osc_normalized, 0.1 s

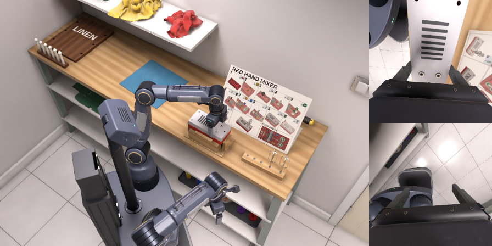R 296 -242 67, 0 0 -100, -1 -100 0, 110. L 445 124 115, 3 -6 -100, 80 60 -1, 89. Base. Camera 17 -838 1484, 17 60 -79, 95 -30 -2

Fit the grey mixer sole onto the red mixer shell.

[0.000, 0.000, 0.000, 0.000, 0.000, 0.000, -1.00, 0.000, 0.000, 0.000, 0.000, 0.000, 0.000, -0.90, 0.000, 0.000, 0.000]
